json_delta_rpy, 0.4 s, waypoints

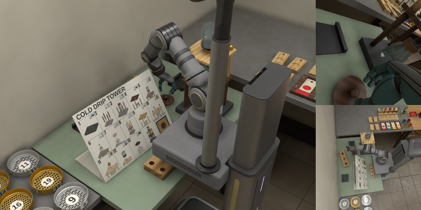R 407 -213 67, 14 8 -99, -87 -47 -16, 33, tips 13 16 104, 20 62 105, 5 62 105. Base. Camera -516 1022 1237, 48 -61 -63, -79 -61 -1

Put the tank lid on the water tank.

{"arm": {"position": {"x": 1.0, "y": -0.4, "z": -39.0}, "rotation": {"roll": -0.3, "pitch": -0.5, "yaw": 0.1}, "grip": 0.42, "thumb": {"thumb_x": 0.1, "thumb_y": -0.3, "thumb_z": 0.0}, "index": {"index_x": 0.0, "index_y": 0.2, "index_z": 0.0}, "middle": {"middle_x": 0.0, "middle_y": 0.6, "middle_z": -0.4}}, "base": {"forward": -0.1, "left": 0.0, "turn_left": 0.0}}
